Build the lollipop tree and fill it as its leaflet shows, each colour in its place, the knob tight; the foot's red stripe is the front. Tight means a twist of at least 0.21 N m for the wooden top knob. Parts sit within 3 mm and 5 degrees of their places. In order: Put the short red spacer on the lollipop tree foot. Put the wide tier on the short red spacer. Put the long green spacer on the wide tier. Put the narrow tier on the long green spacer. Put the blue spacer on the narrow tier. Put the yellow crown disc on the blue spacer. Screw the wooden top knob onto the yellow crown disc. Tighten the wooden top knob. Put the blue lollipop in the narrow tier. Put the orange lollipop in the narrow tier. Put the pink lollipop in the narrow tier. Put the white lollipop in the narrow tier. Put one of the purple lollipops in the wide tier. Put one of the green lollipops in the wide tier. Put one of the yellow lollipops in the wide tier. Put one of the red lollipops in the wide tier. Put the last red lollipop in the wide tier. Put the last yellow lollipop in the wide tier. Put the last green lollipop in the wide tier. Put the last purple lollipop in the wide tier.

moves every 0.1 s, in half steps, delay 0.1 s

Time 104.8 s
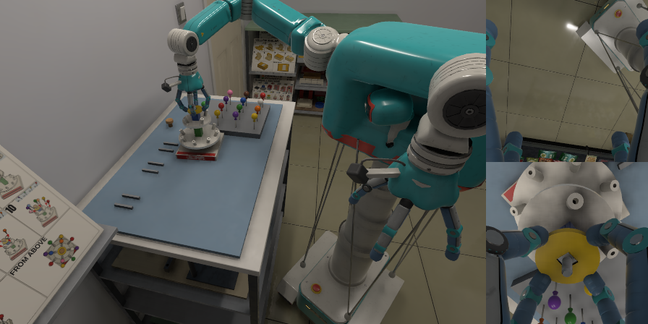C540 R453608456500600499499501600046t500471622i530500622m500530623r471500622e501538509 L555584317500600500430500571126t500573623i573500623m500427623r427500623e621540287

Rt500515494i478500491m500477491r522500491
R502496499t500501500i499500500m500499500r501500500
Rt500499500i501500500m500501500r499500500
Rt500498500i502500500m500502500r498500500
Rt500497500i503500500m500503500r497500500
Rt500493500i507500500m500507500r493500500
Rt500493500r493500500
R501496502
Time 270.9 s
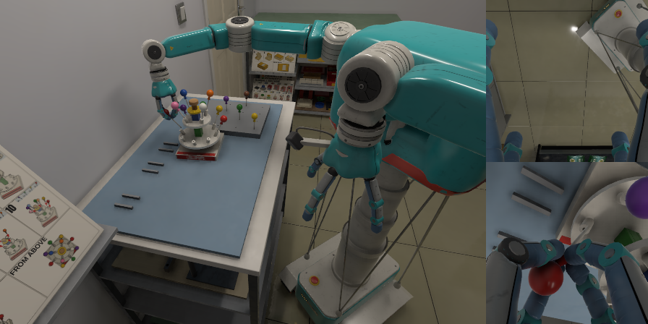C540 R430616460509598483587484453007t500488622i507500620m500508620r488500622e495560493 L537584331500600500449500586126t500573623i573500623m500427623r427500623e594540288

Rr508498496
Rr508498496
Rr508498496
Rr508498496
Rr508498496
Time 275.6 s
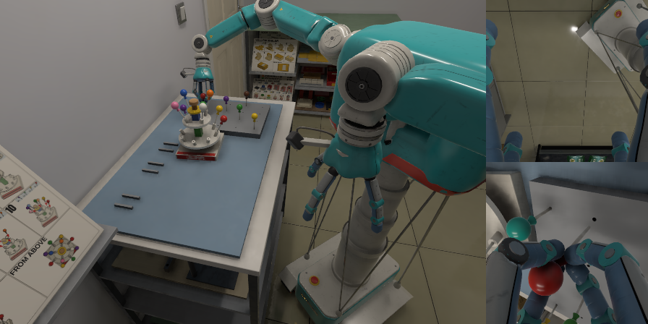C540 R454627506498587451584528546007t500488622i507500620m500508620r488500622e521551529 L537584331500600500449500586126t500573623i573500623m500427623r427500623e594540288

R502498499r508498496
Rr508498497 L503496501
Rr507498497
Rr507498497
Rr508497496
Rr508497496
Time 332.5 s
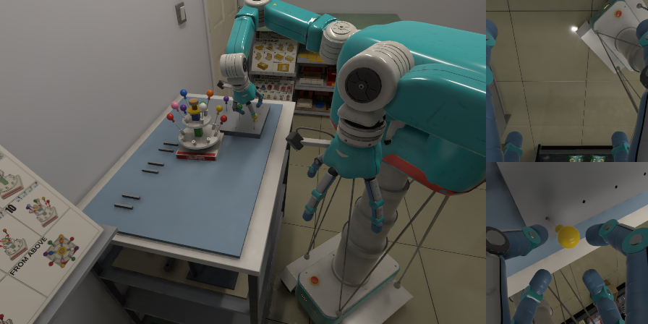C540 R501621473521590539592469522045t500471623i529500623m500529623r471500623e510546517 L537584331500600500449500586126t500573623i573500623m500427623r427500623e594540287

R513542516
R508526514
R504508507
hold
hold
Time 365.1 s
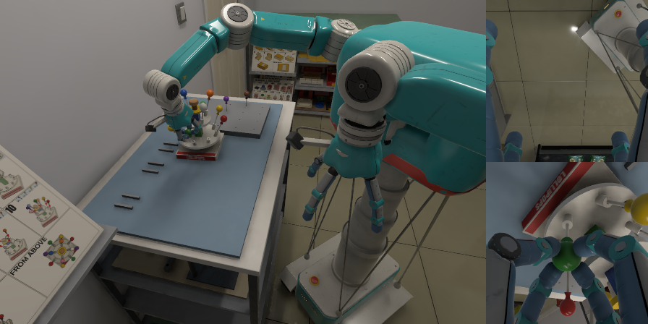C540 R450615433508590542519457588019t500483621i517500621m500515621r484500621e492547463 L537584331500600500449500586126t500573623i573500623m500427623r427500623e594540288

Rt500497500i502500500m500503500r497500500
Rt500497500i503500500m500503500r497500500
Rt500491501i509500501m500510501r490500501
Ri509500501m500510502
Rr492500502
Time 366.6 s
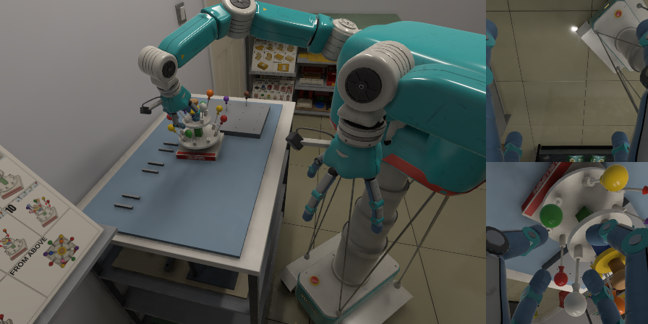C540 R451600433507592538521461590045t500471623i529500623m500529623r471500623e493540466 L537584331500600500449500586126t500573623i573500623m500427623r427500623e594540288

R521428568490508503500
R525448584488508502500
R529468596488508502500
R531484602489508504500
R531492602490506503500
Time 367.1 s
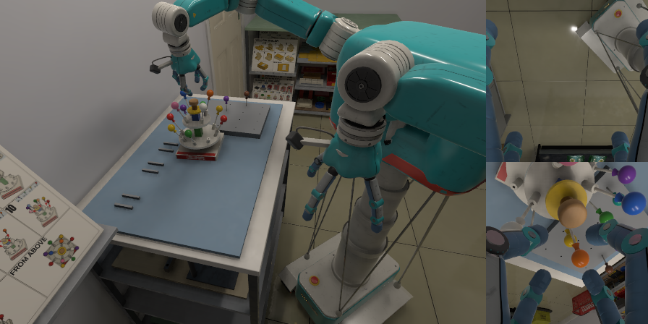C540 R457586455506596528529472591045t500471623i529500623m500529623r471500623e501530491 L537584331500600500449500586126t500573623i573500623m500427623r427500623e594540287

R530496600490506503500
R530500600490506503500
R532506601490508503500
R530520597489508504500
R528534592489506504500
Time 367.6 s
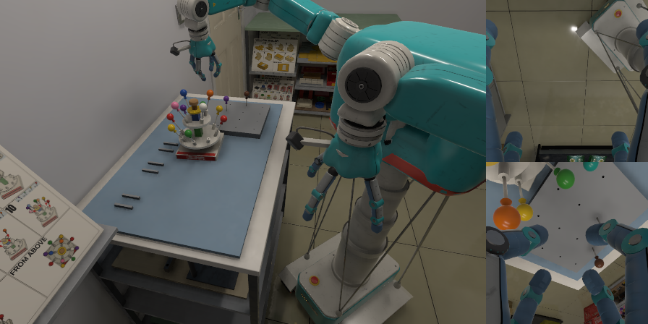C540 R465587482504598518536482592045t500471623i529500623m500529623r471500623e516533518 L537584331500600500449500586126t500573623i573500623m500427623r427500623e594540288

R525552584490506503500
R523564576489508501500
R521572568489506504500
R520576562489506504500
R519578560490506503500
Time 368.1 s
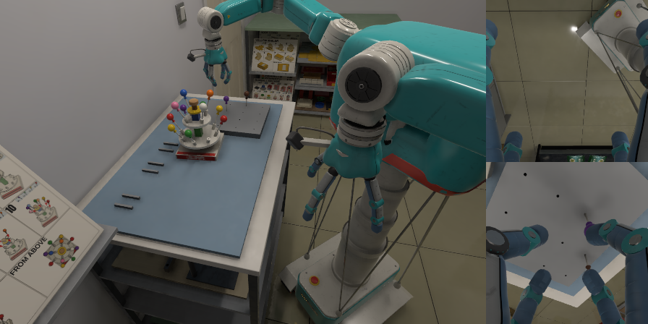C540 R471605503502600507542493591045t500471623i529500623m500529623r471500623e532540533 L537584331500600500449500586126t500573623i573500623m500427623r427500623e594540287

R518576558490506503500
R513568545493506504500e518514513
R509560529495504503500e502508504
R504550511e491500496
R504538503
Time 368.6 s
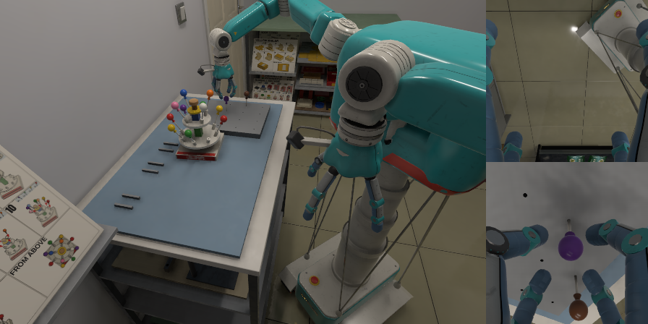C540 R475626515500600500546501589045t500471623i529500623m500529623r471500623e538542537 L537584331500600500449500586126t500573623i573500623m500427623r427500623e594540287

R502518499
hold
R501496502
hold
hold
hold
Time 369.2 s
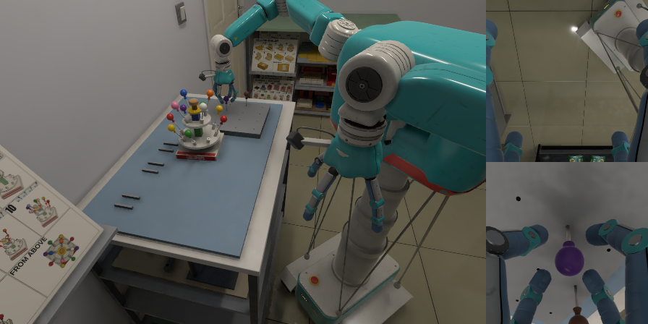C540 R475629515499600500546501589045t500471623i529500623m500529623r471500623e537542536 L537584331500600500449500586126t500573623i573500623m500427623r427500623e594540287

hold
hold
hold
hold
hold
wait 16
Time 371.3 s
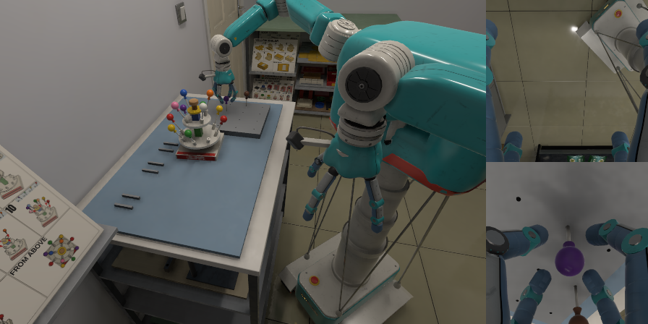C540 R475628515499600500546501589045t500471623i529500623m500529623r471500623e537542536 L537584331500600500449500586126t500573623i573500623m500427623r427500623e594540287

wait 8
Rt500505500i495500500m500496500r505500500
R504498503t500512500i488500500m500489500r512500500
R505496504t500507500i493500500m500493500r507500500
R502496504t500508497i486500495m500487496r514500495
Rt500503500i496500500m500498500r504500500
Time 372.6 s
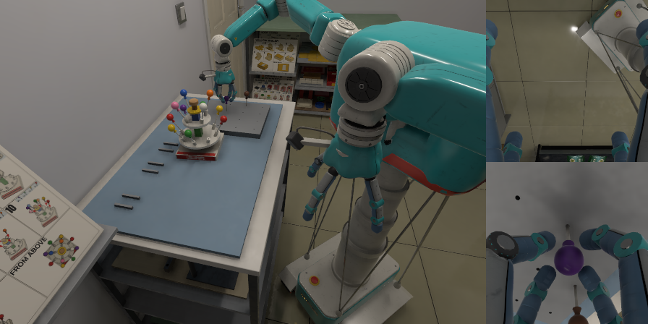C540 R475628515499600500546501589028t500480623i521500623m500521623r479500623e537542536 L537584331500600500449500586126t500573623i573500623m500427623r427500623e594540287

Rt500506498i490500496m500491497r510500496
Rt500517491i476500485m500477486r524500485
Rt500526482i464500471m500465472r536500471
Rt500523485i468500475m500469477r533500475
Rt500521487i470500478m500471480r531500478
R503492501t500520487r530500478
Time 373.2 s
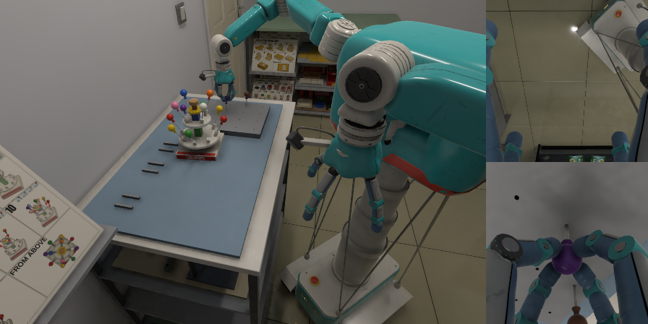C540 R475629515499600500546501589019t500484621i516500621m500516621r484500621e537542536 L537584331500600500449500586126t500573623i573500623m500427623r427500623e594540287

R503484501i470500479r530500479
R501476502i471500479m500472481
R503468501
R503458501
R504452503
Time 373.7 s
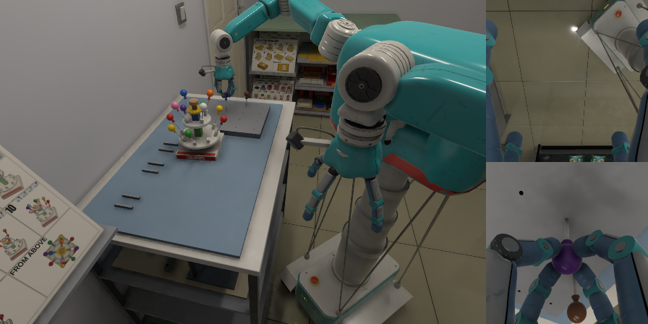C540 R475623515499600500546501589019t500484621i516500621m500516621r484500621e539542537 L537584331500600500449500586126t500573623i573500623m500427623r427500623e594540287

R504448503
R502446499
R500446488503498501500
R501446477504498500500
R502434462505496502500
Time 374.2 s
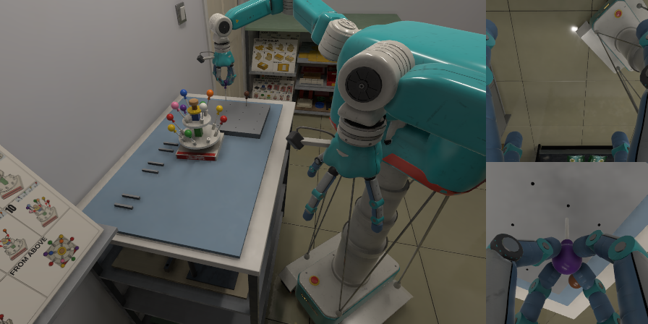C540 R476609514499600501545500589019t500484621i516500621m500516621r484500621e543542539 L537584331500600500449500586126t500573623i573500623m500427623r427500623e594540287

R501418452508494502500
R502408449509494504500
R503406446509494504500
R503408443509494504500
R502414437511494503500
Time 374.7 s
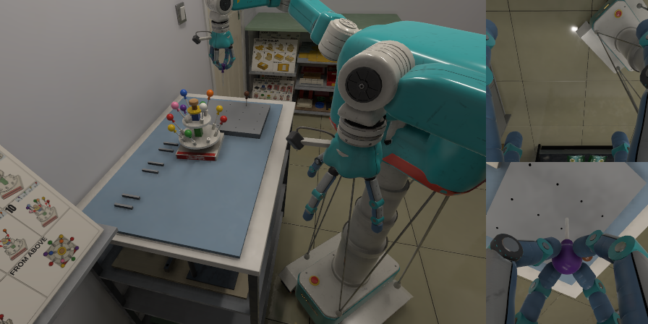C540 R476586500495600509540494591019t500484621i516500621m500516621r484500621e540540537 L537584331500600500449500586126t500573623i573500623m500427623r427500623e594540287

R503426426511494503500
R500438413511494503500
R503458405509494504500
R503476398509494504500e441468441
R503488396509494504500
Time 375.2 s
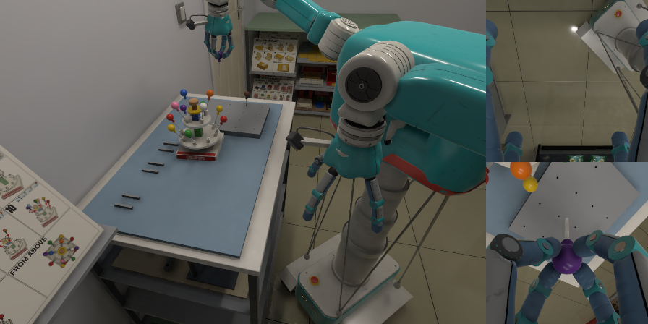C540 R476571478491598518535486593019t500484621i516500621m500516621r484500621e525535527 L537584331500600500449500586126t500573623i573500623m500427623r427500623e594540287

R502494394509494504500
R504508395509494504500
R504520400509492504500
R504540411511492503500e456488419
R502562424510494506500
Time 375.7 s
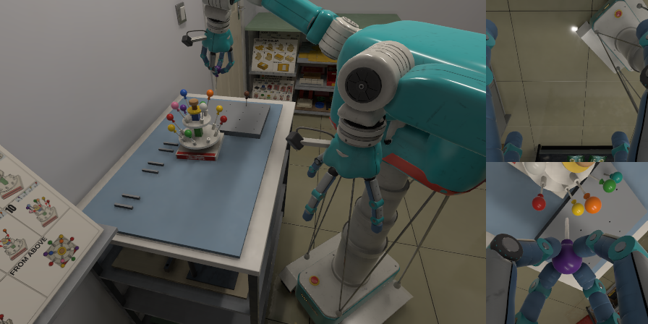C540 R476574449486595527530478593019t500484621i516500621m500516621r484500621e509528506 L537584331500600500449500586126t500573623i573500623m500427623r427500623e594540287

R502580442510494506500
R503592460509492504500
R497596470509492504500
R490590474509494504500
R477568483
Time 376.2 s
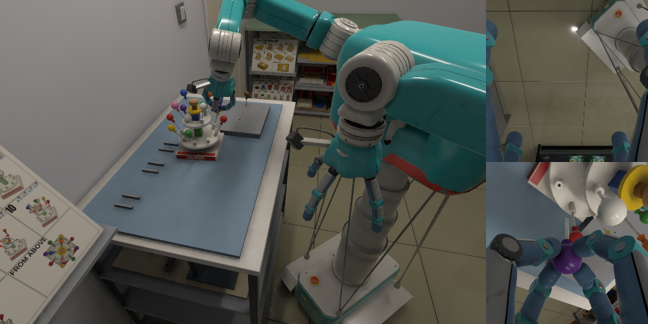C540 R476598436480591535525470592019t500484621i516500621m500516621r484500621e499532488 L537584331500600500449500586126t500573623i573500623m500427623r427500623e594540287

R468544495
R473532505
R487526509
R497514506i470501478r529501478
Ri470501479r529501479
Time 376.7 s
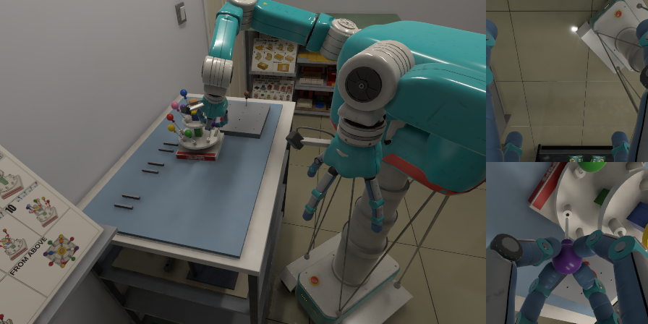C540 R470610435479591536525469592018t500484621i516500621m500516621r484500621e495539483 L537584331500600500449500586126t500573623i573500623m500427623r427500623e594540287

R501496502
Ri470501478r530501478
Ri470501478r530501478
Ri470501478r530501478
Ri470501478r530501479
Ri470501478r530501479
Ri470501478r530501478
Ri470501478r530501478
Ri470501478r529501478
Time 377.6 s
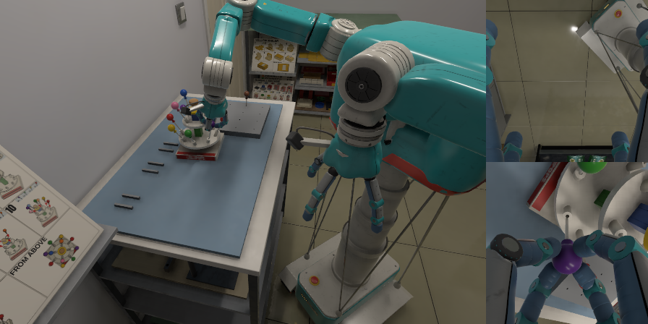C540 R469610435479591536525469592018t500484621i516500621m500516621r484500621e495540484 L537584331500600500449500586126t500573623i573500623m500427623r427500623e594540287

Ri470501478r529501478
R503496501499498503500i470501478r530501478
R504496503498498505500i470501478r530501479
R504496503498500505500i470501478r530501479e503492501
Ri470501478r530501479
Ri470501478r530501478
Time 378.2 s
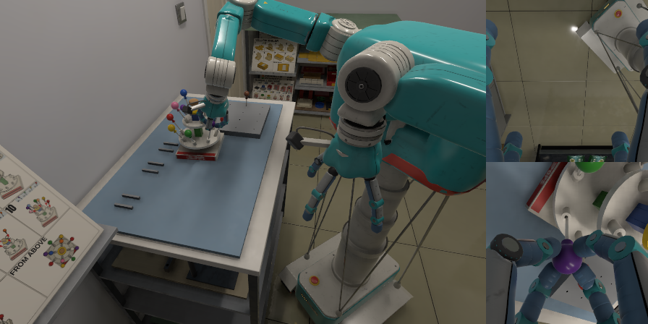C540 R469610435476591535525471592018t500484621i516500621m500516621r484500621e496539484 L537584331500600500449500586126t500573623i573500623m500427623r427500623e594540287

Ri470502478r530502478
Ri470502478r530502479
Ri470502478r530502479
Ri470502478r530502479
Ri470502478r530502479
Ri470502478m500473482r530502479
Ri470502478r530502479
Ri470502478r529502479
Ri470502478r529502479
R499504503i470502478r529502479
R497514506i470502478r530502479
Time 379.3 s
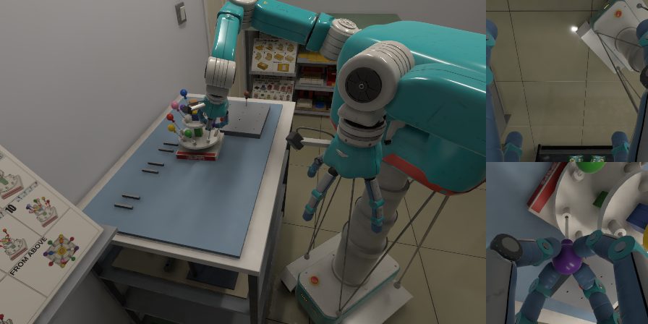C540 R469610435476591535525471592019t500484621i516500621m500516621r484500621e496539484 L537584331500600500449500586126t500573623i573500623m500427623r427500623e594540287

R495522512i470502478r530502479
R495522512i470502478r530502479
R496514509i470502478r530502479
Ri470502478r530502479
R501498502i470502478r529502479
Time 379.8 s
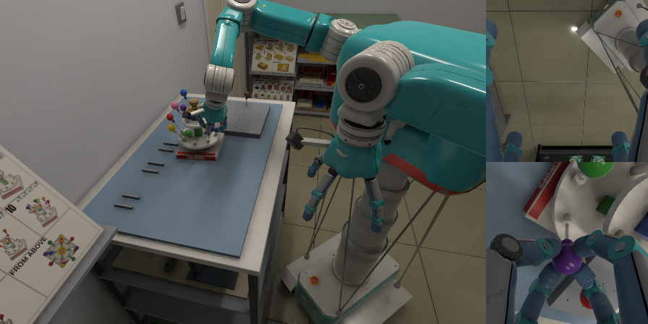C540 R468616437476591535525471592019t500484621i516500621m500516621r484500621e495541485 L537584331500600500449500586126t500573623i573500623m500427623r427500623e594540287

Ri470502478r530502479
Rt500519488i471502479m500474483r528502480
Rt500510495i485501492m500486493r515501492
Rt500499500i499500500m500500501r501500500
Rt500498500i501500500m500501500r499500500
Rt500498500i502500500m500502500r498500500
R501498502t500497500i503500500m500503500r497500500
Rt500492500i509500500m500509500r491500500
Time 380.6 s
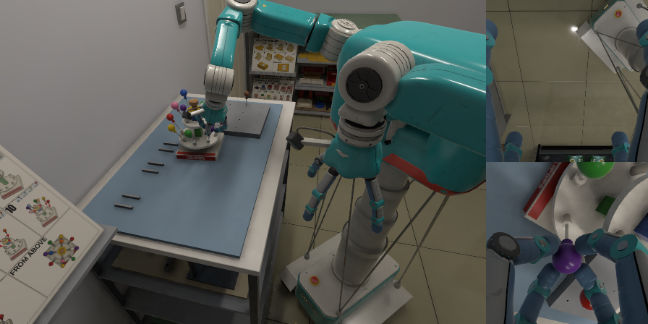C540 R468616437476591535525471592023t500481622i518500622m500518621r482500622e495541485 L537584331500600500449500586126t500573623i573500623m500427623r427500623e594540287

Rt500491501i510500501m500510501r490500501
Rt500493501
Rt500496501m500505501
Rm500502501
hold
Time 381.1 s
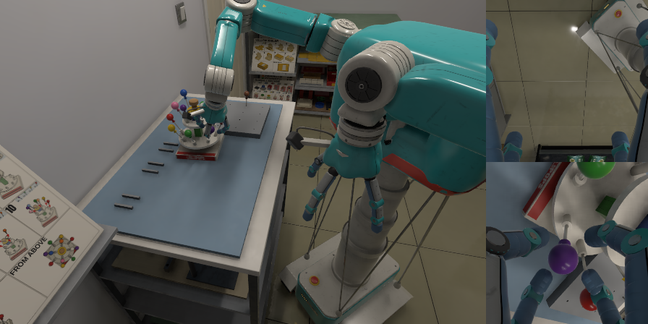C540 R468616437476591535525471592044t500472623i528500623m500528622r472500623e495541485 L537584331500600500449500586126t500573623i573500623m500427623r427500623e594540287

hold
R504484495
R509464488
R517448473
R525438454
R528434443
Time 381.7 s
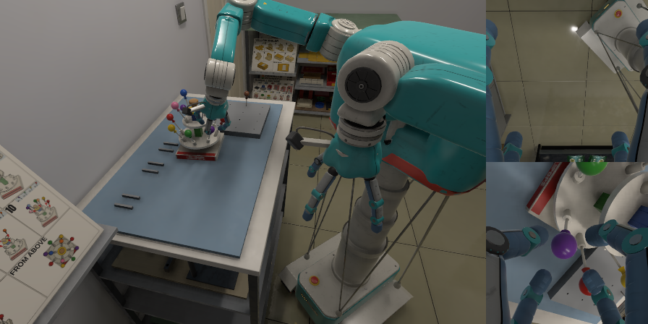C540 R470610434476591535525471592045t500471623i529500623m500529623r471500623e495539483 L537584331500600500449500586126t500573623i573500623m500427623r427500623e594540287

R528436439
R523446446
R517460461
R512476480
R505488493
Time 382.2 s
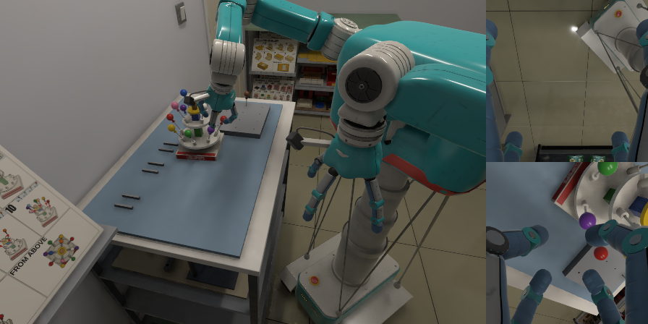C540 R476595420476591535525471592045t500471623i529500623m500529623r471500623e496533472 L537584331500600500449500586126t500573623i573500623m500427623r427500623e594540287

hold
hold
hold
hold
hold
R503496501
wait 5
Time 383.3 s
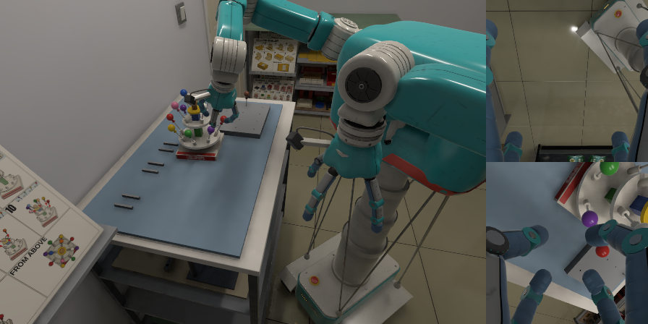C540 R477594419476591535525471592045t500471623i529500623m500529623r471500623e496532471 L537584331500600500449500586126t500573623i573500623m500427623r427500623e594540287

hold
hold
hold
hold
hold
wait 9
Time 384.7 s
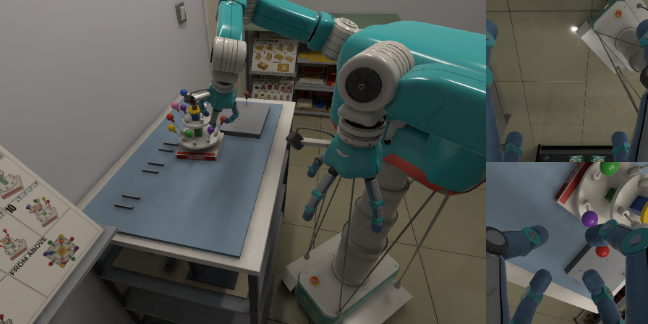C540 R477594419476591535525471592045t500471623i529500623m500529623r471500623e496532471 L537584331500600500449500586126t500573623i573500623m500427623r427500623e594540287

hold
hold
hold
hold
hold
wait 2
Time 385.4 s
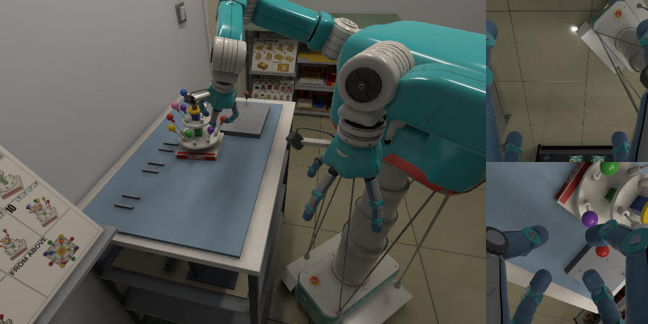C540 R477594419476591535525471592045t500471623i529500623m500529623r471500623e496532471 L537584331500600500449500586126t500573623i573500623m500427623r427500623e594540287

hold
hold
hold
hold
hold
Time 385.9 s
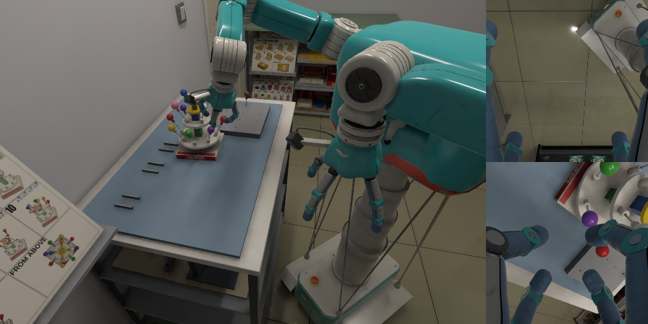C540 R477594419476591535525471592045t500471623i529500623m500529623r471500623e496532471 L537584331500600500449500586126t500573623i573500623m500427623r427500623e594540287

hold
hold
hold
hold
hold
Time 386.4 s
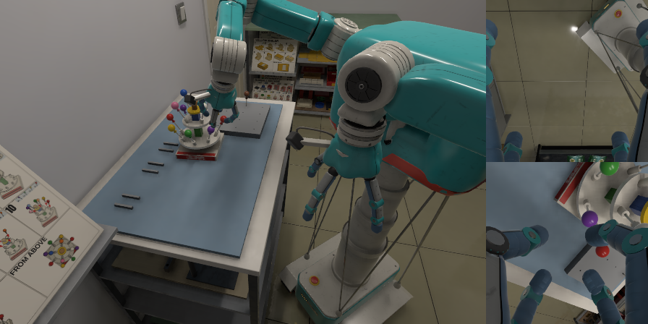C540 R477594419476591535525471592045t500471623i529500623m500529623r471500623e496532471 L537584331500600500449500586126t500573623i573500623m500427623r427500623e594540287

hold
hold
hold
hold
hold
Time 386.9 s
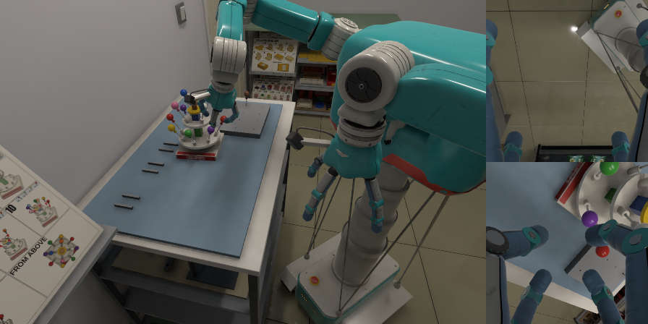C540 R477594419476591535525471592045t500471623i529500623m500529623r471500623e496532471 L537584331500600500449500586126t500573623i573500623m500427623r427500623e594540287

hold
hold
hold
hold
hold
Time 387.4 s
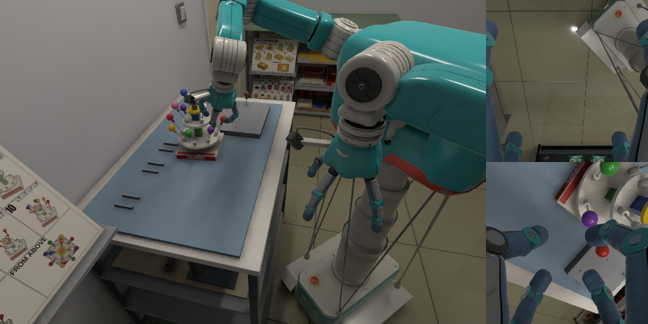C540 R477594419476591535525471592045t500471623i529500623m500529623r471500623e496532471 L537584331500600500449500586126t500573623i573500623m500427623r427500623e594540287

hold
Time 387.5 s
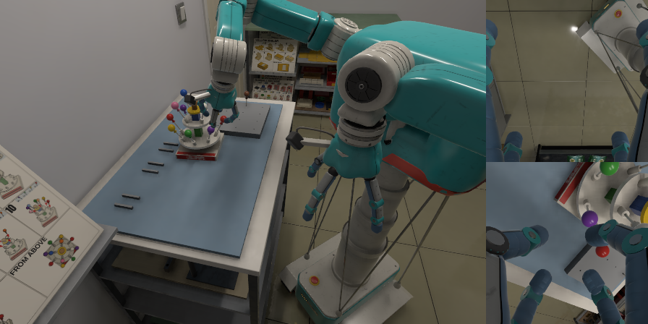C540 R477594419476591535525471592045t500471623i529500623m500529623r471500623e496532471 L537584331500600500449500586126t500573623i573500623m500427623r427500623e594540287

hold
hold
hold
hold
hold
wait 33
done
